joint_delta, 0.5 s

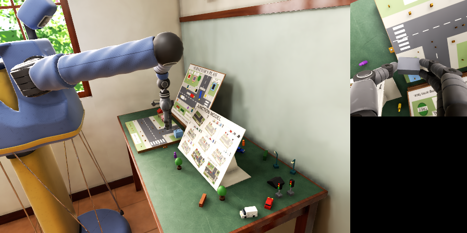R joints 99 26 -110 114 -71 2 105, 649 -43 126, -2 2 -100, 30 95 1, 50, tips 0 -37 176, 15 35 178, -15 36 178. Torso joints 765. Base. Camera 384 -1256 702, 23 89 -39, 95 -29 -10

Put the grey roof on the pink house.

R493355516393503531435486t500508498i500494498m500494499 B500500500
